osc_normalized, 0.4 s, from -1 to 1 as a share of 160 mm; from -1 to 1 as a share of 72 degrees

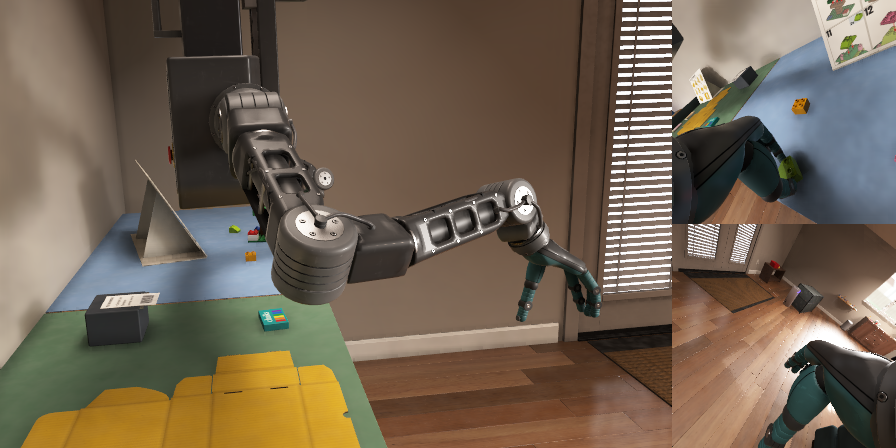R 506 -406 926, 0 0 -100, 100 0 0, 96, tips 15 -12 123, 21 106 124, 4 106 125, -13 107 122. L 255 578 801, 0 -1 -100, 79 62 -1, 14, tips 15 -27 124, 15 -69 125, 7 -43 69, -10 -40 60. Base. Camera -94 -1312 1334, 24 94 -23, 97 -25 -3

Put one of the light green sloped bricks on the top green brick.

[0.000, 0.000, 0.000, 0.000, 0.000, 0.000, -1.00, 0.000, 0.000, 0.000, 0.000, 0.000, 0.000, 0.000, 0.000, 0.000, 0.000, 0.000, 0.000, -0.003, 0.017, 0.209, -0.003, 0.004, 0.125, 0.99, 0.000, 0.000, 0.000, 0.000, 0.000, 0.000, 0.001, 0.000, -0.021, 0.000, -0.003, -0.010, 0.000, 0.000, 0.000]
